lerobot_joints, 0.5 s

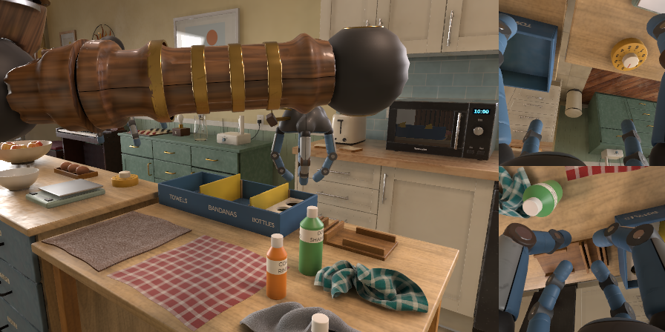R joints 55 92 -83 99 93 -96 12, 698 -328 214, 1 0 -100, 84 54 0, 46, tips 0 -32 179, 33 0 179, 0 33 179, -33 0 179. L joints 63 95 -78 113 85 -92 20, 680 349 269, 25 7 -97, -84 50 -18, 195, tips 0 110 179, 110 0 179, 0 -110 179, -110 0 179. Torso joints 312. Base. Camera -69 -758 437, 77 60 -23, 62 -79 0
{"right_j1.pos": 55.4, "right_j2.pos": 92.3, "right_j3.pos": -83.2, "right_j4.pos": 99.4, "right_j5.pos": 92.9, "right_j6.pos": -96.0, "right_j7.pos": 11.9, "right_grip.pos": 23, "right_thumb_x.pos": 0.0, "right_thumb_y.pos": -32.5, "right_thumb_z.pos": 178.9, "right_index_x.pos": 33.0, "right_index_y.pos": 0.0, "right_index_z.pos": 178.5, "right_middle_x.pos": -0.1, "right_middle_y.pos": 32.8, "right_middle_z.pos": 178.7, "right_ring_x.pos": -33.0, "right_ring_y.pos": -0.1, "right_ring_z.pos": 179.0, "left_j1.pos": 63.4, "left_j2.pos": 94.7, "left_j3.pos": -78.2, "left_j4.pos": 113.3, "left_j5.pos": 85.2, "left_j6.pos": -92.4, "left_j7.pos": 19.8, "left_grip.pos": 100, "left_thumb_x.pos": 0.0, "left_thumb_y.pos": 109.7, "left_thumb_z.pos": 178.9, "left_index_x.pos": 109.7, "left_index_y.pos": 0.0, "left_index_z.pos": 178.9, "left_middle_x.pos": 0.0, "left_middle_y.pos": -109.8, "left_middle_z.pos": 178.8, "left_ring_x.pos": -109.8, "left_ring_y.pos": 0.0, "left_ring_z.pos": 178.8, "t1.pos": 312.4, "forward.pos": 0.0, "left.pos": 0.0, "turn_left.pos": 0.0}

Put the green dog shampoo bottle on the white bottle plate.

{"right_j1.pos": 59.5, "right_j2.pos": 92.3, "right_j3.pos": -83.3, "right_j4.pos": 102.8, "right_j5.pos": 93.5, "right_j6.pos": -96.0, "right_j7.pos": 6.5, "right_grip.pos": 23, "right_thumb_x.pos": 0.0, "right_thumb_y.pos": -32.4, "right_thumb_z.pos": 179.0, "right_index_x.pos": 33.1, "right_index_y.pos": 0.0, "right_index_z.pos": 178.9, "right_middle_x.pos": -0.1, "right_middle_y.pos": 32.9, "right_middle_z.pos": 179.0, "right_ring_x.pos": -33.0, "right_ring_y.pos": -0.1, "right_ring_z.pos": 179.4, "left_j1.pos": 63.4, "left_j2.pos": 94.7, "left_j3.pos": -78.3, "left_j4.pos": 113.3, "left_j5.pos": 85.2, "left_j6.pos": -92.4, "left_j7.pos": 19.9, "left_grip.pos": 100, "left_thumb_x.pos": 0.0, "left_thumb_y.pos": 109.7, "left_thumb_z.pos": 178.9, "left_index_x.pos": 109.7, "left_index_y.pos": 0.0, "left_index_z.pos": 178.9, "left_middle_x.pos": 0.0, "left_middle_y.pos": -109.8, "left_middle_z.pos": 178.8, "left_ring_x.pos": -109.8, "left_ring_y.pos": 0.0, "left_ring_z.pos": 178.8, "t1.pos": 312.6, "forward.pos": 0.0, "left.pos": -0.1, "turn_left.pos": 0.0}
